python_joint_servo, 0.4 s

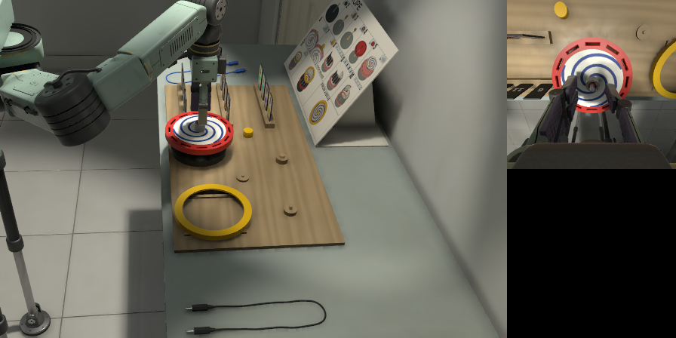R joints 68 108 -70 116 -64 99 -126, 619 -35 120, 0 0 -100, 0 -100 0, 44. Torso joints 589. Base. Camera 510 -1135 826, 17 77 -61, 99 -15 9
arm.servo_j([1.183, 1.891, -1.213, 2.025, -1.123, 1.731, -2.200])
arm.gripper.move(0.044)
torso.move(0.589)
base.move(0.000, 0.000, 0.000)

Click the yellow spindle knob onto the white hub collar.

arm.servo_j([0.969, 1.905, -1.333, 1.801, -1.188, 1.712, -2.184])
